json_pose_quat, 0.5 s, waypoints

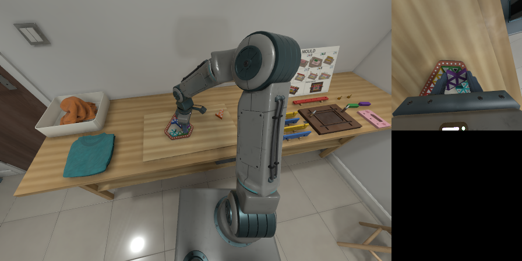R 472 206 74, -1 0 -100, -98 18 1, 47. Camera -1 151 651, 61 1 -79, 1 -100 0
{"arm": {"position": [0.472, 0.206, 0.074], "rotation": [0.003, 0.642, -0.767, -0.002], "gripper": 0.047}}

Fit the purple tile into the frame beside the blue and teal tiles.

{"arm": {"position": [0.491, 0.293, 0.067], "rotation": [0.002, 0.363, -0.932, -0.002], "gripper": 0.042}}
